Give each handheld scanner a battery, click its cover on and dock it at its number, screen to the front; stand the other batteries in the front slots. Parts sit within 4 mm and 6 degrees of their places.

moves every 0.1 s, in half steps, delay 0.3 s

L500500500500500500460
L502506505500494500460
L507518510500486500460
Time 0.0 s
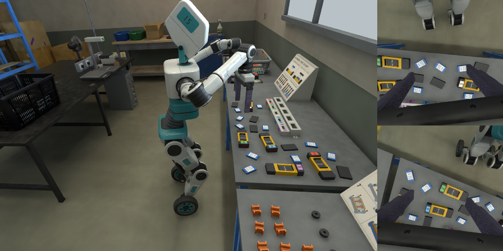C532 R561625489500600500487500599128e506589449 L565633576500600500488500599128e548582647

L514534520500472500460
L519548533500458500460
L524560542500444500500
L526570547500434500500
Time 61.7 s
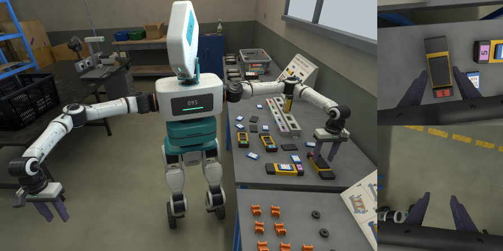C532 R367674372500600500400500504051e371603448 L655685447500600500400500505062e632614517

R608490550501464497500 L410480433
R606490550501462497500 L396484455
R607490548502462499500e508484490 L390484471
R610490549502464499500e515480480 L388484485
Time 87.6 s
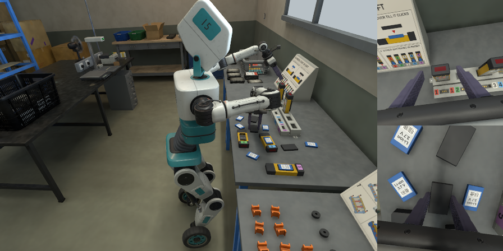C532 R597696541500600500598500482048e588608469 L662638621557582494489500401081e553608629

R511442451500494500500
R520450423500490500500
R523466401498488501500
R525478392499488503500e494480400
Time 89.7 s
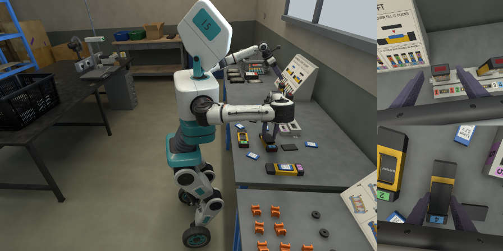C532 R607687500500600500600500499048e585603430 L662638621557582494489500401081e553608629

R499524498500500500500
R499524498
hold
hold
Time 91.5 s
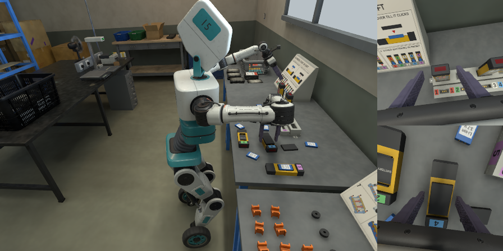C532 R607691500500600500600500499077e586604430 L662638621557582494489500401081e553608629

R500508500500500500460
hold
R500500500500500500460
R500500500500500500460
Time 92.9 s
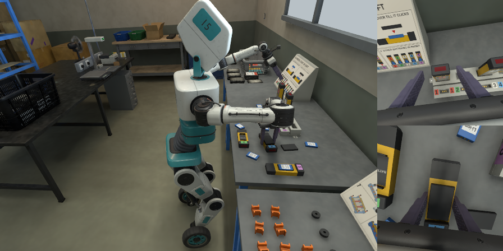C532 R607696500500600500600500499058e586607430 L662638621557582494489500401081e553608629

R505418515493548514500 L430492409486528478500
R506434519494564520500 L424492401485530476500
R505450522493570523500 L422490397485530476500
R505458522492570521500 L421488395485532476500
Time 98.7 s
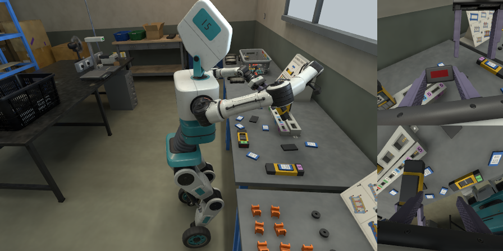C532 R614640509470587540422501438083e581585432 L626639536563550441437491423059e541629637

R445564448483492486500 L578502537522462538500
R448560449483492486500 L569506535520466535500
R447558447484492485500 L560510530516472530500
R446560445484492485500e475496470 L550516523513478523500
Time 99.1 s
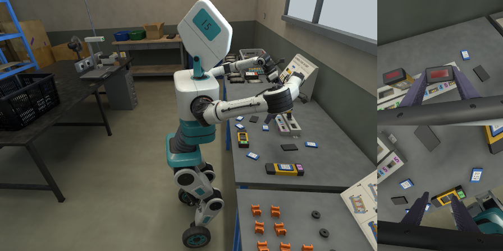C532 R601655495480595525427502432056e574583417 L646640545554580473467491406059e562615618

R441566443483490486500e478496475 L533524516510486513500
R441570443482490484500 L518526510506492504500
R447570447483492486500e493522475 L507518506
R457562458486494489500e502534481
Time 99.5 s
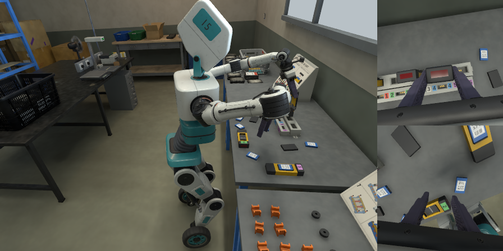C532 R591666485489598514430502428056e568583409 L658642550539592491486496401059e572605596

R472550473492496493500e508540488 L500500500500500500500
R487536486e507538492 L500500500
R496520495e505522498
Re502508499
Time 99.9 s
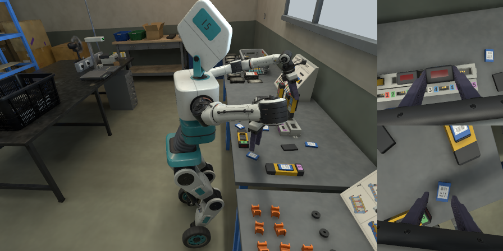C532 R578682474499600501435501424056e566587404 L660646551538593495489499401059e573605592

hold
hold
hold
hold
L500496500
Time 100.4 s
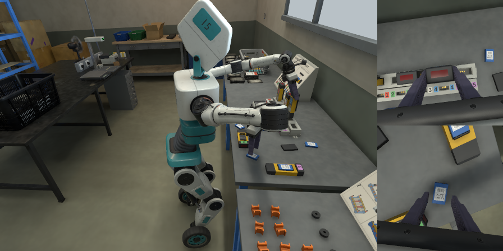C532 R578686473500600501436500424056e567592403 L660646551537593495489499401059e573605592

hold
L500496500
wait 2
L500500500
L501514497
L502532495
L503544497502502499500
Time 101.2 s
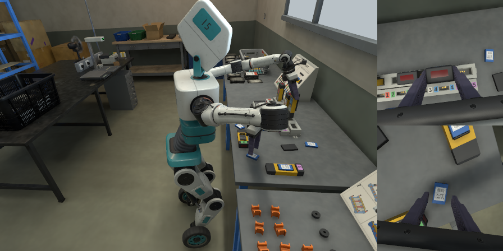C532 R578686473500600501436500424056e566592403 L660646551537593495489499401059e573605592

L502546499
L499546498
L499540498
L499520498
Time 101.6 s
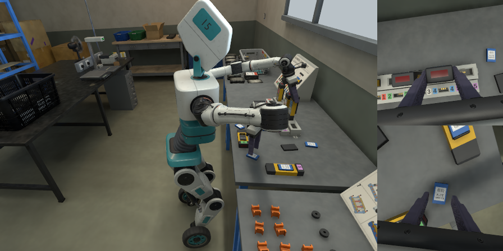C532 R578686473500600501436500424056e567592403 L661652550538593495489500401059e573608592

L500506500
hold
hold
L500502500500500500500
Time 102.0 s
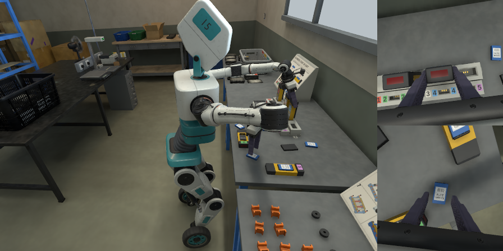C532 R577686473500600501436501424056e567592403 L660659550538592496488500401059e573612593

hold
hold
hold
R502516499 L500504500498500501522
R502534499498500501500
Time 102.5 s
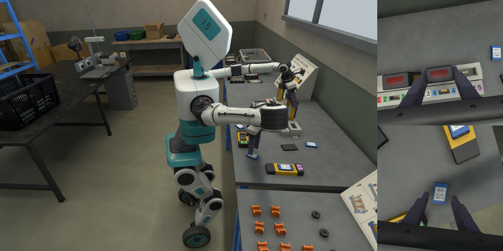C532 R577686473500600501435500424056e567592403 L660659550538592496488500401059e573612593

R502540499 L500506500
R503536501499500498460
R500524500499500498460e508520503
R500510500500500500460
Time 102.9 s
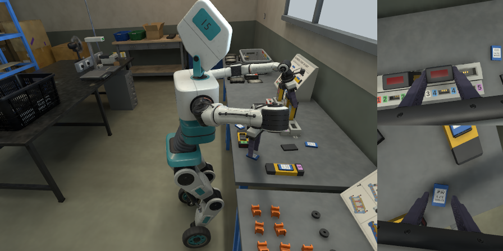C532 R578691473499600500435499424056e568594403 L660659550538592496488500401064e573612593

R500502500
hold
R500500500500500500462
hold
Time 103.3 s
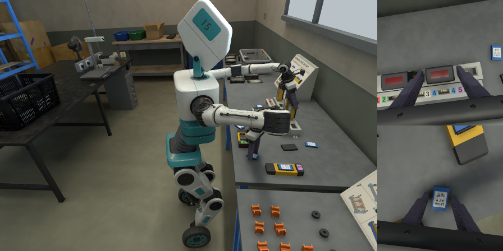C532 R578695473500600500435500424048e570597404 L660660550538593495488500401081e573612593

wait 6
L500502500
hold
hold
hold
R500480500 L496482500
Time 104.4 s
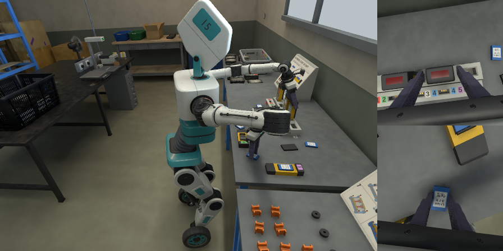C532 R578695473500600500435500424037e570597404 L660660550538593495488500401081e573612593

R499462503500496500500 L487462501
R496448515500480500500 L476442505500506500500
R494446529500460500500 L464440508503516501500
R495456542500442500500 L446470516509538505500
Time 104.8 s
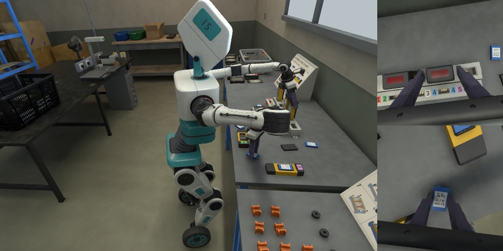C532 R578692473500600500436500423037e569597404 L660657550538593495488500401081e573612594

R495474546500432500500e524476544 L431510523512560508487
R493486547500428500500 L430536525513570509500
R493490547500426500500 L432544524515574509500
R493494543500426500500 L433548522515574509500
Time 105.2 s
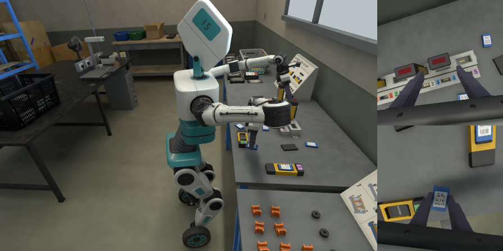C532 R577682480500600500465500406037e570592407 L650649553535593492469504405081e571607601

R495496542500428500500 L436550523515572509500
R493496543501428502500 L438550524516572510500
R493496543501428502500e518498540 L438548524516572510500
R493494543502426499500e516496539 L439548526515572509500
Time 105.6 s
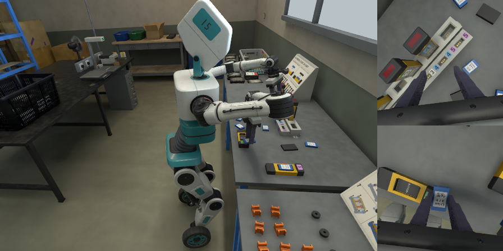C532 R575680490501600499520499402037e576589417 L635658558524596487423510436068e565613613

R494494545502426499500e516500539 L437548526515572509500
R494496545500428500500e516504545 L435550527515570509500
R495500546500428500500e516506545 L436554529515570509500
R493506547502430499500e514510546 L440556527515564509500
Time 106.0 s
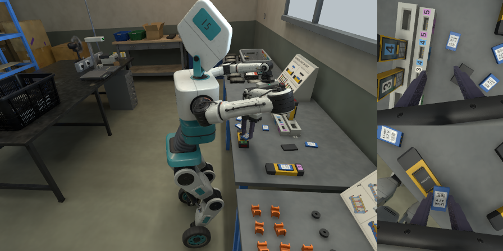C532 R574679498500600500563500423037e581589426 L624668563512599489403510480068e561617620

R494512545502438499500 L449554523512552508500
R496520530500458500500 L467546515507534506500
R498526514501480502500 L484534507503516503500
R500518504 L495518502
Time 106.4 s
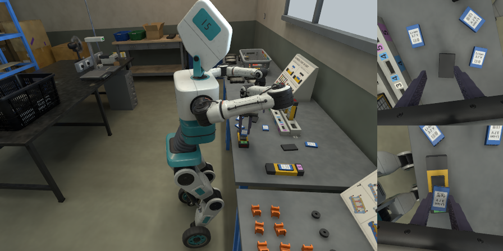C532 R573680509500600500596500472037e584591437 L609681570502600497407503537068e556620625

R500506500502498499500 L498506501500502500500
hold
hold
R500512500498500501500
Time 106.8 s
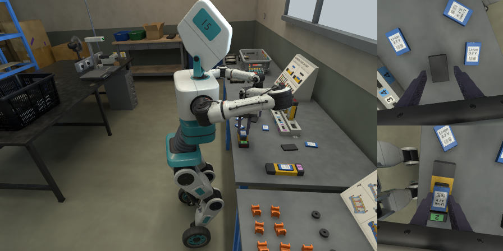C532 R572684512500600501599500486037e586594441 L606687571500600500412500547068e554623627

R500524500
R501530502
R500528500
R498518501
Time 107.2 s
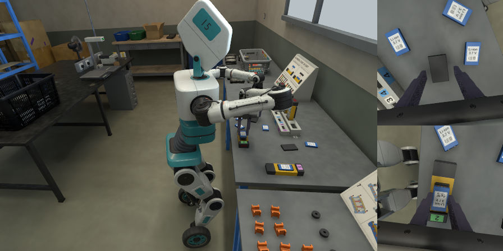C532 R572686512500600500599500487037e587595442 L605687572500600499412501548068e554623627

hold
hold
R500500500
hold
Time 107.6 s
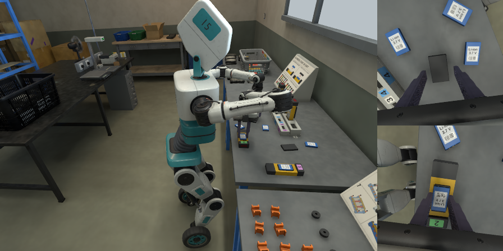C532 R572690512500600500599500487037e588598443 L605687572500600499412501548068e554623627

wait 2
R500500500500500500514 L502516499
R498502501 L503534497
L503542497
L504536498500500500460
L502522499500500500460
L500510500502500499460
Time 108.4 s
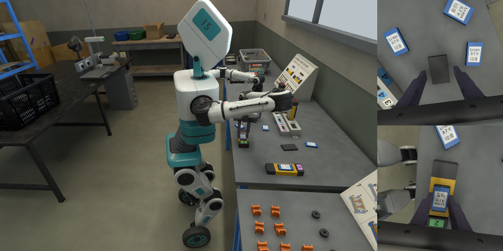C532 R572690512500600500599500487042e588598443 L606691571500600499412500548068e554625626

L500502500502500499460
L500502500500500500490
L500502500500500500490
L500502500500500500490
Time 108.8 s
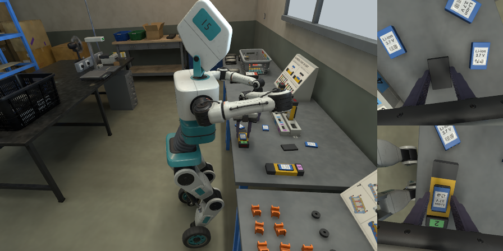C532 R572690512500600500599500487051e588598443 L606696571500600500412500548048e554627626

hold
hold
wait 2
R499482498 L501482502
R502462495 L498464496
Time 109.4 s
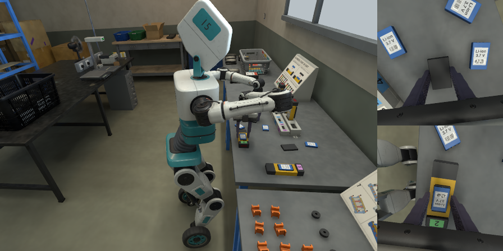C532 R572690512500600500599500487051e588598443 L606696571500600500412500548048e554627626

R515446471 L488446479500496500500
R529446443 L475444454500492500500
R541456417 L462454427500488500500
R548470399 L450470409501484502500
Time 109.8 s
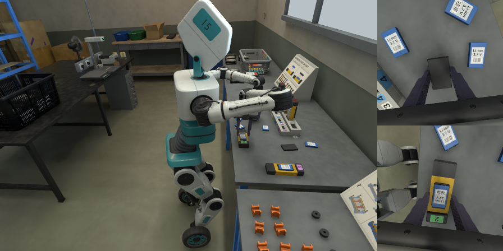C532 R572686512500600500599500487051e587596442 L606692571500600500412500548048e555626626

R554478392 L446482401501482502500
R554482392e444508400 L445488400498482501500
R554484392e440508413 L444492400498482501500
R554482392e439510424 L443492399498482501500
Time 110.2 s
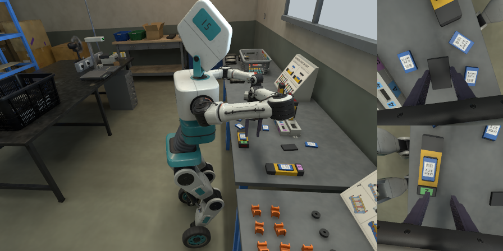C532 R582676492500600501599500487051e580593421 L596682554500600500407500538048e559623621

R552484397 L445492398498482501500
R547486406 L445494400498482501500
R537490428 L449502407500484500500
R525492453 L455512421500486500500
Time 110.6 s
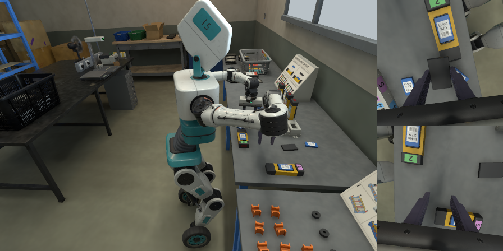C532 R593672469500600501599500487051e566595401 L584680532500600500403500525048e568623607

R512496477 L470522450498490501500
L487528475
L497520493
L499506498
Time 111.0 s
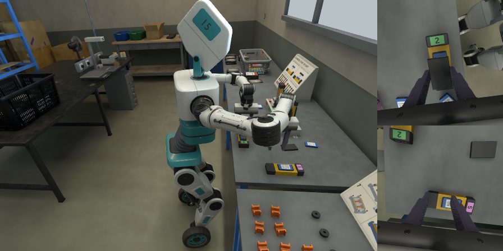C532 R600670455500600501599500487051e558599393 L573681513500600500401500514048e574624589

hold
hold
L502510499
L504520498
R502500499 L504522498
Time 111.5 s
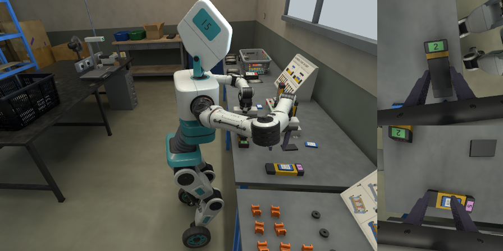C532 R600670455500600500599500487051e557599393 L572684512500600499401500513048e574626587

L502520499
R500500500 L500520500
L500520500
L500526500
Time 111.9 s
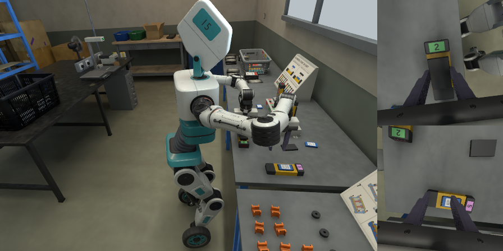C532 R600670455500600500599500487051e557599393 L573688511500600500401500513048e573628586

L502522499
L502524499
hold
hold
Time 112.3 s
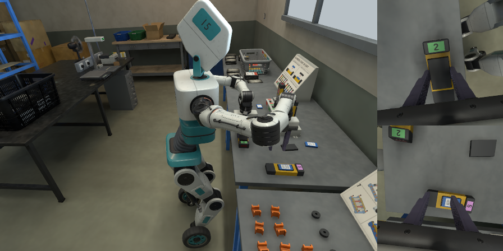C532 R600670455500600500599500487051e557599393 L573690512500600499401500513049e573629587

L502512499
L502504499500500500529
L502502499
hold
hold
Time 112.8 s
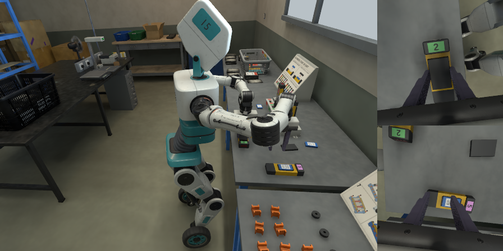C532 R600670455500600500599500487051e557599393 L573690512500600499401500513048e573629587

hold
hold
hold
hold
L500482500
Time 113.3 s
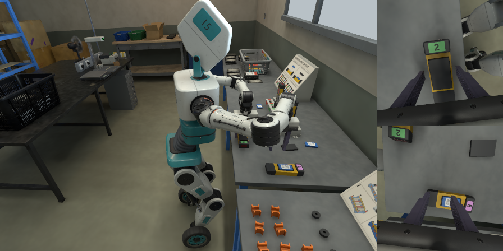C532 R600670454500600500599500487051e557599393 L573690511500600499401500513077e573629587

L501462502
L505444515500492500500
R499500503500500500526 L511434534500484500500
R492502517 L521432556500474500500e494440553
R483506534 L527434573501466502500e486436566
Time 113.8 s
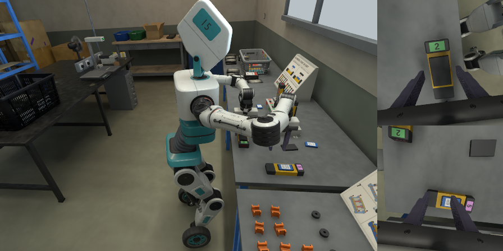C532 R600670455500600500599500487051e557599393 L573685512500600499401500513077e574627587

R472510559e531486530 L530438585501460502500e475450575
R461512579e541478543 L531442591500458500500e468444579
R455516593 L532442593502456499500e462446575
R450518598 L533442591503456501500e461458564
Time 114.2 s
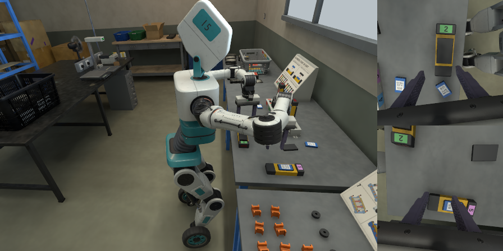C532 R598671460500600500599500487067e559598394 L578670525500600499400500491077e572616597

R451518599 L532444589501458502500e455452560
R452516601 L531444587501458502500e454454554
R450516602 L528448582502462499500e460468542
R451518599 L525456570502468499500e466470531
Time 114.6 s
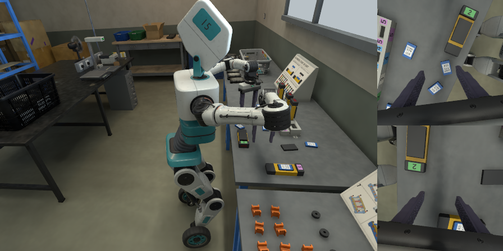C532 R588674480500600499599500487077e570594406 L585657545500600499409500459077e564606614

R456524591 L519470551503476501500e472470521
R461528579 L512480532503486501500e482478513
R476528553502502499500 L505490515500494500500
R487528526
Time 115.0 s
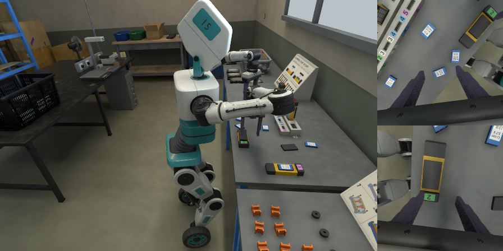C532 R577678502500600499599500487077e582591427 L591647561500600500423500436077e555597624

R497518508
hold
hold
hold
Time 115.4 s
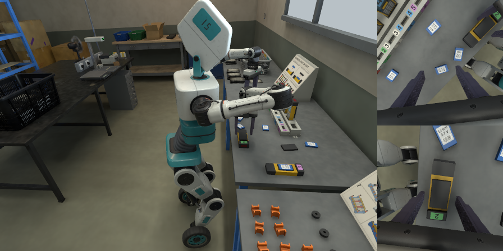C532 R572684512500600499599500486077e586594441 L592645564500600500426500433077e552595626

R500512500
R498524501500498500500
R498534501
R498538501
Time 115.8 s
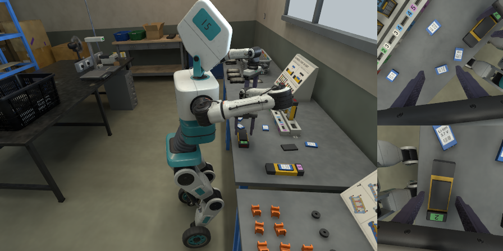C532 R573685512500600500599500486077e586594441 L592645564500600500426500433077e553595626

R499536503
R500528500500500500460
R500516500500500500460
R500506500500500500460
